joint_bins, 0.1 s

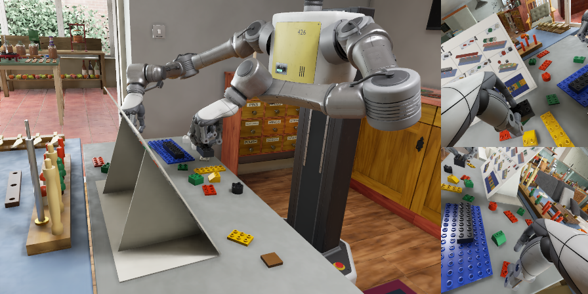R joints 35 60 -42 110 73 -56 5, 613 -262 46, -11 11 -99, 72 70 0, 15, tips 16 29 122, 17 73 124, 7 46 80, -11 44 71. L joints 51 58 -70 135 29 -73 87, 542 107 106, -2 -15 -99, -99 15 0, 5, tips 17 -36 123, 18 -66 124, 7 -48 68, -11 -46 60. Torso joints 669. Base. Camera 985 863 414, -52 -79 -33, -85 53 5

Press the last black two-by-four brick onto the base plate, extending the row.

131 127 128 119 141 125 108 37 128 128 128 128 128 128 128 128 128 128 128 128 132 115 126 124 126 118 133 0 128 128 128 128 128 128 128 128 128 128 128 128 128 128 128 128
